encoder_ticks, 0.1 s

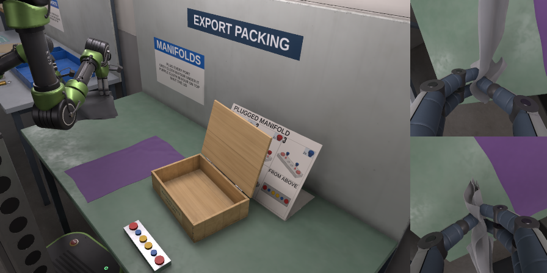R joints -26 -7 122 17 -75 160, 414 -8 273, 0 6 -100, -67 -74 -4, 0, tips 0 -8 145, 12 9 146, -12 8 147. L joints -36 -25 137 19 -105 91, 288 100 272, 35 20 -92, -56 -74 -38, 0, tips 0 6 144, 12 -7 146, -12 -7 146. Torso joints 841. Base. Camera -370 -1118 871, 68 49 -54, 59 -81 1
1757,1965,3432,2245,1194,3873,0,0,-8,145,12,9,146,-12,8,147,1634,1768,3610,2259,852,3079,0,0,6,144,12,-7,146,-12,-7,146,841,0,0,2048

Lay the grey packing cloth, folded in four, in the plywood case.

1763,1961,3435,2250,1194,3869,0,0,17,131,12,-10,137,-12,-12,137,1625,1772,3609,2255,851,3088,0,0,-16,132,12,11,138,-12,10,138,841,-1,-41,2001
